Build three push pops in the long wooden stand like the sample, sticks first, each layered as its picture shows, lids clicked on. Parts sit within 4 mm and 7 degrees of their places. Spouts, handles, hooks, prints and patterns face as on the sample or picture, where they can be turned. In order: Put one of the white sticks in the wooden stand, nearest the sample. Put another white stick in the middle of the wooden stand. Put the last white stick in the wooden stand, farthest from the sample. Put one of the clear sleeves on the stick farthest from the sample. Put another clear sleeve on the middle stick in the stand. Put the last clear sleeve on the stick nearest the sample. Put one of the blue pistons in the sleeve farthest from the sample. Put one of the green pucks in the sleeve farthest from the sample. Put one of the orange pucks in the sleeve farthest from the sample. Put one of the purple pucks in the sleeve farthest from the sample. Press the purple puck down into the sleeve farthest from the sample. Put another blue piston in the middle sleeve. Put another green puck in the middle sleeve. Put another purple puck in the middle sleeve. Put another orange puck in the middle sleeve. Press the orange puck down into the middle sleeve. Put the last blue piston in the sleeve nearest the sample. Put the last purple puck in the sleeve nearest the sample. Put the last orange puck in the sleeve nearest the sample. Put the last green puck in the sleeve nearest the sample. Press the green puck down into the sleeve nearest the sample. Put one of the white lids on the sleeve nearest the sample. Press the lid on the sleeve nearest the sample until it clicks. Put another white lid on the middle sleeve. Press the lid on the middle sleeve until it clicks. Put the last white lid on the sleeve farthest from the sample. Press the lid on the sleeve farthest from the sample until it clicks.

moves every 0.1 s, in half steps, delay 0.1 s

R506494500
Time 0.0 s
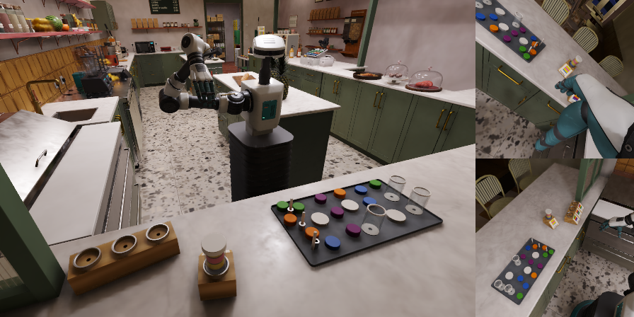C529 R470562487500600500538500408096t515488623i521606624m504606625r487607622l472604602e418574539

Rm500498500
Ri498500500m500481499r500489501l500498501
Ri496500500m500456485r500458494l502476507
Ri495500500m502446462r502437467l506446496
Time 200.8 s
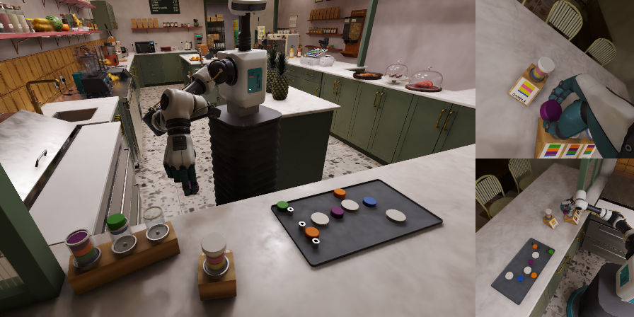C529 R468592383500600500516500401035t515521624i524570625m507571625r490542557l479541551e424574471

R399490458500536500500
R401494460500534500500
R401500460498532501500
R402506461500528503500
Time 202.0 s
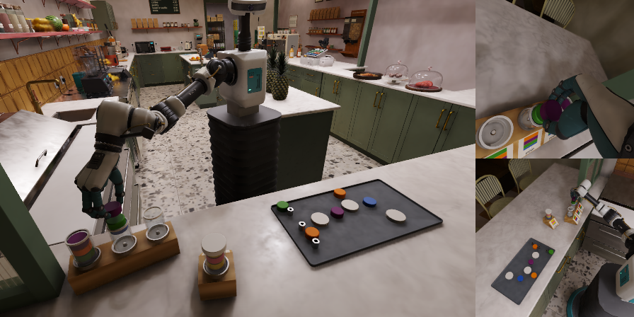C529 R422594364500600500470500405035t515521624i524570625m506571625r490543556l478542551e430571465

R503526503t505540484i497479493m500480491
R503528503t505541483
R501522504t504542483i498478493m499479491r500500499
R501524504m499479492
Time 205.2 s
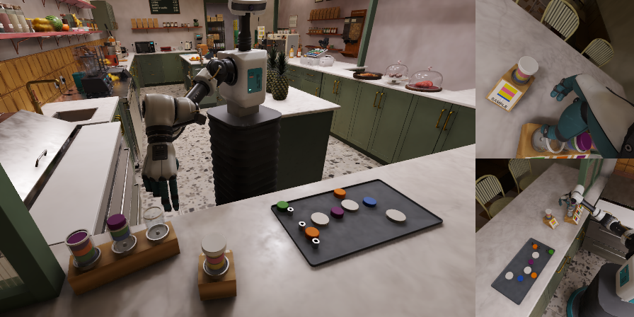C529 R462592370500600500520500402055t515512625i524581626m506582625r490540566l479540559e439579463

R598516518500464500500
R598520518500464500500
R597524519500464500500
R599528519499464498500
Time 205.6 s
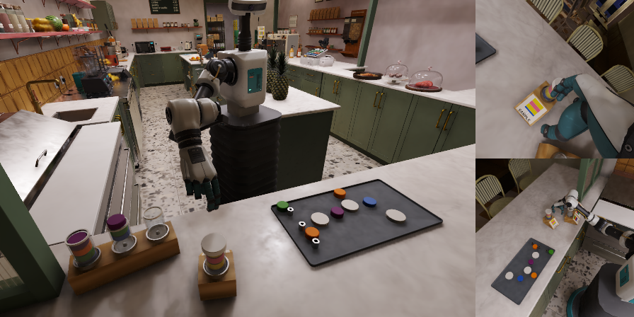C529 R483596373499600500545500411055t515512625i524581626m506582625r490540566l479540559e452586461

R598530518499466498500
R598532518500466500500
R597534519500466500500
R597538519500468500500
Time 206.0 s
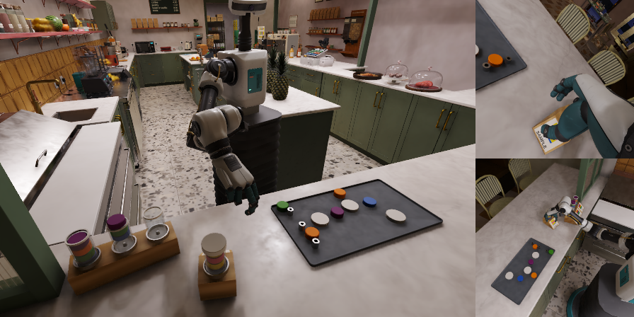C529 R504603376500600500567500426055t515512625i524581626m506582625r490540566l479540559e467591461

R592540517500468500500
R594544519500468500500
R592544517499470498500
R592546517499472498500
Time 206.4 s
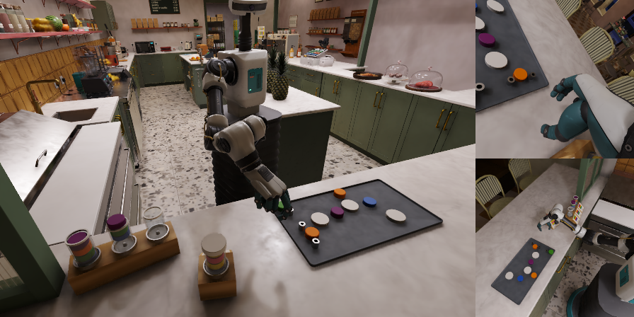C529 R525612379499600500583501445055t515512625i524581626m506582625r490540566l479540559e483593462

R590546517500474500500
R590544517500476500500
R584542517499478498500
R569530514499486498500
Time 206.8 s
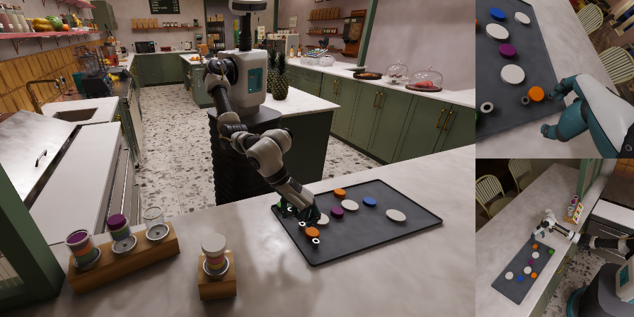C529 R545623382500600501593500462055t515512625i524581626m506582625r490540566l479540559e498590463

R550518512498492501500
R525506507
R507500505
R500496503
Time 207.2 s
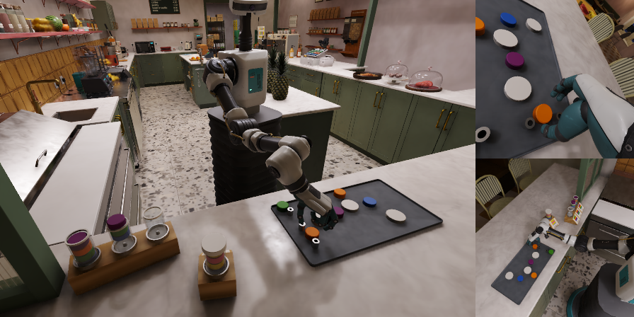C529 R556629384499600500595501470055t515512625i524581626m506582625r490540566l479540559e506586463

hold
R500500503
R500516503
R500534503
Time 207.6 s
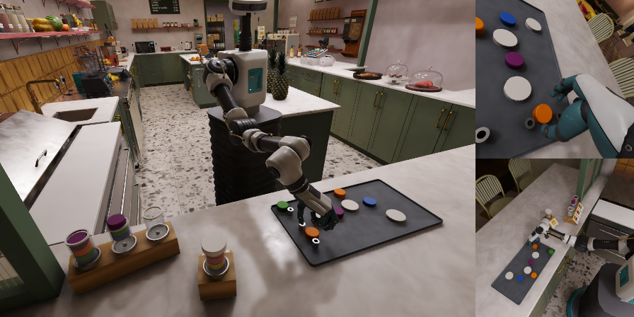C529 R556629384499600500595500470055t515512625i524581626m506582625r490540566l479540559e506586463

R500542503
R500538503
R500520503499500498500
hold
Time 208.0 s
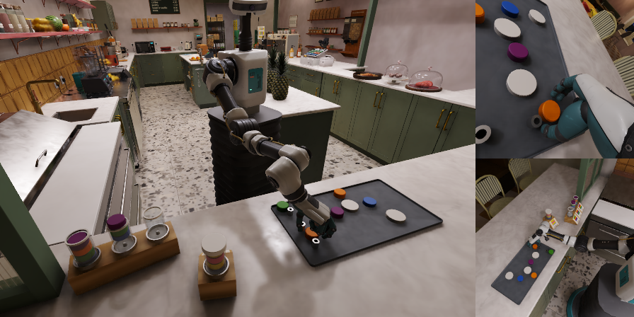C529 R556638384499600500595501470055t515512625i524581626m506582625r490540566l479540559e506586464

hold
hold
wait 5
Rt500505500i500495500m500495500
hold
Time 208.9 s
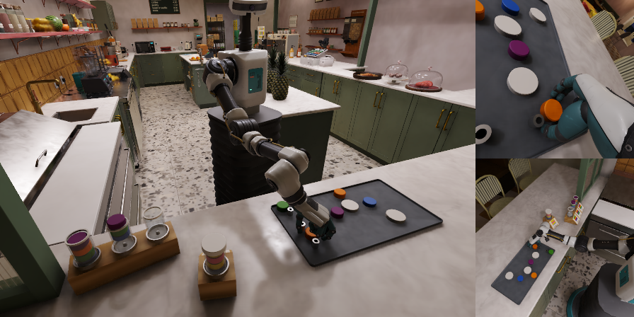C529 R556639384500600500595500470054t515512625i524581626m506581625r490540566l479540559e506587464

Ri500495500m500495500
Rt500504500i500495500m500495500
Rt500504500i500494500m500495500
Rt500504500i500494500m500495500
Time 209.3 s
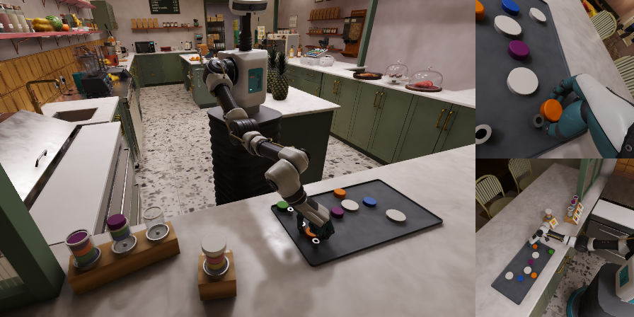C529 R556639384500600500595500470041t515518625i524574626m506574625r490540566l479540559e506587464

Rt500505500i500494500m500495500
Rt500501500i500499500m500499500
Rt501508499i500497499m500497499
Rt501515497i499494498m500494498r500500497l500500498
Rt501519496i499491498m500492497
Rr500500497l501500497
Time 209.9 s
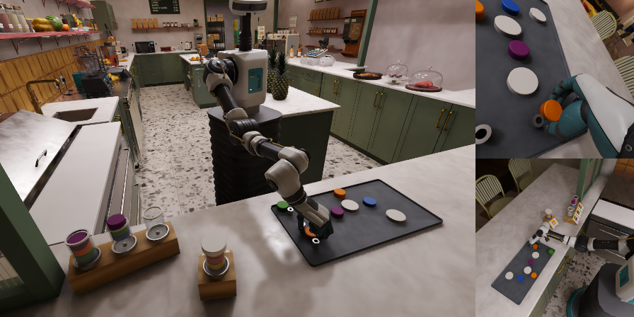C529 R556639384500600500595500470035t515520625i524570625m506571625r490540564l479540558e506587464

R498482504t502518496i499489498m499490497r500500497
R495458504r500500497l501501498
R483434499500506500500r500500497l500500498
R463416498500514500500
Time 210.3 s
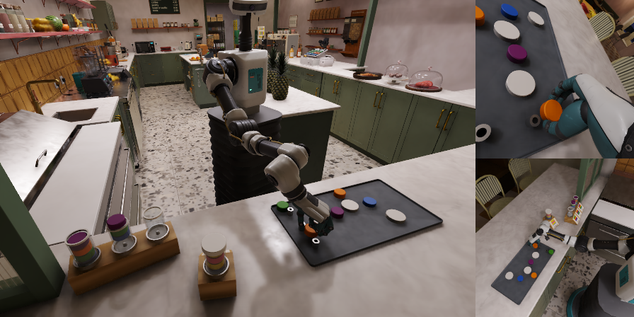C529 R555633384500600500595500469035t515520625i524570626m506570625r490540561l479540555e505587464

R442412495500522500500t501519496m500492498r500501497l500500498
R424420492500528500500
R414432490502532499500
R409440490503534500500m500491497r499501498l500501498
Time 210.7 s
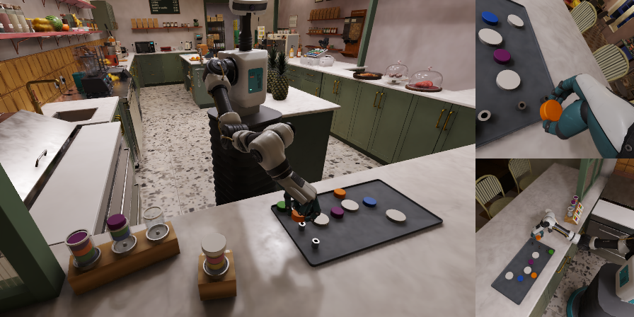C529 R544618382500600499590500455035t515520625i524570626m506570626r490541558l479540553e497591464

R404446488501536502500
R403452487500536500500
R402456488500536500500r500502499l500501499
R400460489500538500500
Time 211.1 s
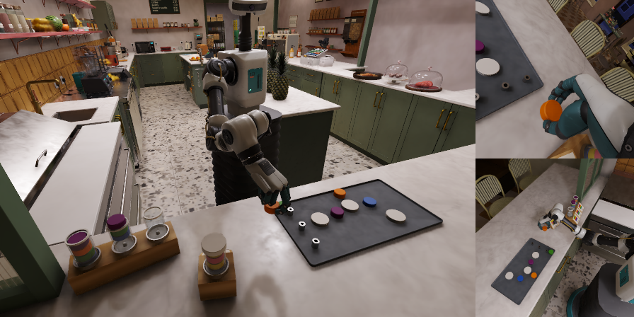C529 R520606379501600500572499431035t515520625i524569626m506570625r490541556l478541551e483593462

R399464488501538502500
R400466486501536502500
R397468486500538500500
R400472486500538500500
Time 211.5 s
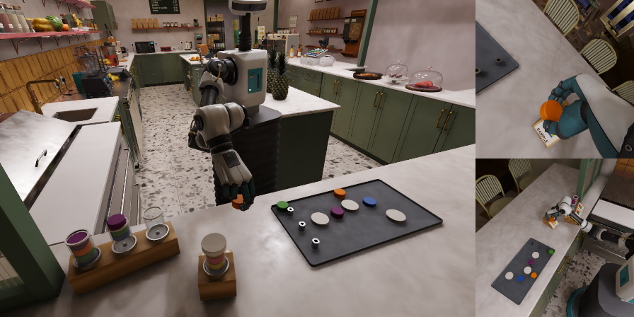C529 R501600376500600500553500415035t515520625i524569626m506570625r490543555l478542550e466591461

R399472488498536501500
R399474488498536501500
R396476488500538500500
R395478486501538502500
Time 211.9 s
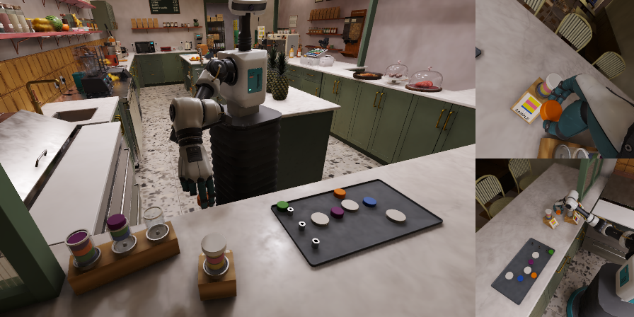C529 R476594372500600500524500403035t515520625i524569626m506570625r490543555l478542550e450586462

R392480486498536501500
R393484487498536501500
R390486487500536500500
R393490487500534500500
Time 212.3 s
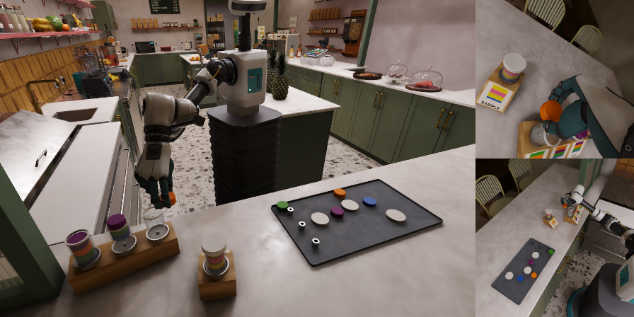C529 R452591368500600500497500400035t515520625i524569626m506570625r490543555l478542550e437579464

R395496486498532501500
R397504486500530503500t503519495i498490497
R411510490501522502500
R435516493500512500500
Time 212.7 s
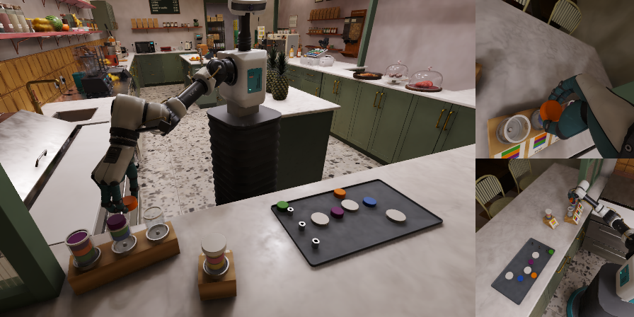C529 R429591365500600500474500404035t515520624i524570625m506570625r490543555l478542550e431573464

R460512497498506501500
R484504500
R498498504
hold
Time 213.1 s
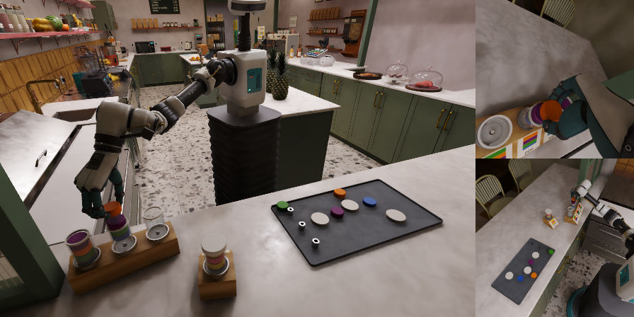C529 R422594364500600500470500405035t516520624i524570625m506570625r490543555l478542550e430571465

hold
R503512503t502529492i498484496m500487495r500500501l500500501
R501526502t504541484i497478493m500481492
R501528502t504542483m499480492
